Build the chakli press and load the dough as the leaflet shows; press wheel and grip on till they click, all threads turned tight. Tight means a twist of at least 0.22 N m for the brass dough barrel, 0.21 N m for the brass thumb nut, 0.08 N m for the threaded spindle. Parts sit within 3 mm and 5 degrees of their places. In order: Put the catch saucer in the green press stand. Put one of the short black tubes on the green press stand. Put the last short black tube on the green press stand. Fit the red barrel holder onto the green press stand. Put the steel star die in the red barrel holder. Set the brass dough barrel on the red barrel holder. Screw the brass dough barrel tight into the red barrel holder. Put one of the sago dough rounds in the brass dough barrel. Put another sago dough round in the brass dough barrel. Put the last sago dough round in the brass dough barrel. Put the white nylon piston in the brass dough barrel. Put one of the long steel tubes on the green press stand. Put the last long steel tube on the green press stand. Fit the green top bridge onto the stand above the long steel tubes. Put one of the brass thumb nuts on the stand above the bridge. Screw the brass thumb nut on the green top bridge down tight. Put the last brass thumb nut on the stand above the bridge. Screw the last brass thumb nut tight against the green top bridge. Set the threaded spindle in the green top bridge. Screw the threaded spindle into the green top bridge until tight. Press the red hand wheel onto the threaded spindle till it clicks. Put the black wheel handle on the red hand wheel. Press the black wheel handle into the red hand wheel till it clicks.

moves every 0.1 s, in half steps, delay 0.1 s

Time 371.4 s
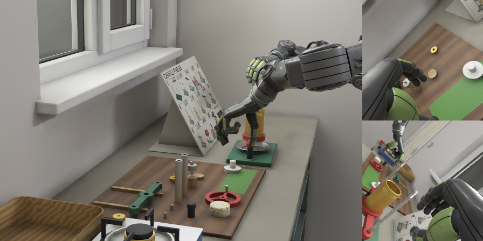C514 R569590741456581461463444426030t515525624i521569626m504569625r488570622l472572609e664581755 L540609627501600500590499456062t515492625i524415625m507415625r490459566l479461559e574541545

L471536386498492500500e591518445
L471536386498494500500
L471536387500494502500
L472536389500494502500
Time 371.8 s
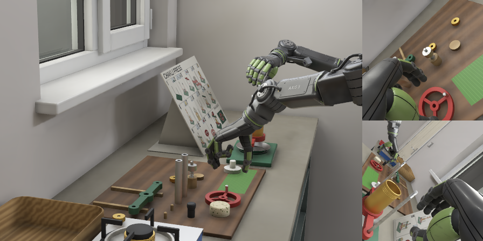C514 R569590741456581461463444426030t515525624i521569626m504569625r488570622l472572609e663581755 L534617602501600500592499461062t515492625i524415625m507415625r490459566l479461559e594545532

L474530401498494500500e538496486
L479524416498494500500
L485518438
L489512455
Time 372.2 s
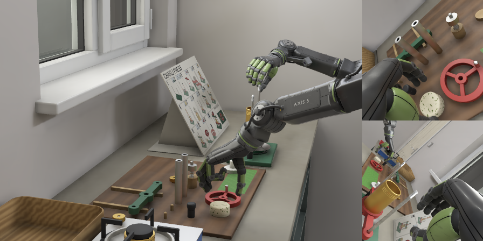C514 R568590741456581461463444426030t515525624i521569626m504569625r488570622l472572609e663581755 L528624582501600500594499465062t515492625i524415625m507415625r490459566l479461559e603544529

L495506476500498500500
hold
hold
L502496502
L502498502
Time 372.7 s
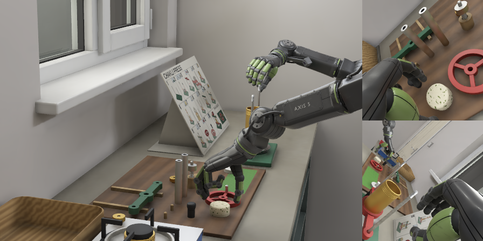C514 R569590741456581461463444426030t515525624i521569626m504569625r488570622l472572609e663581755 L527626578501600500594499465062t515492625i524415625m507415625r490459566l479461559e604543529

L502504508
L501510516500500502500
L501518516
L501524514
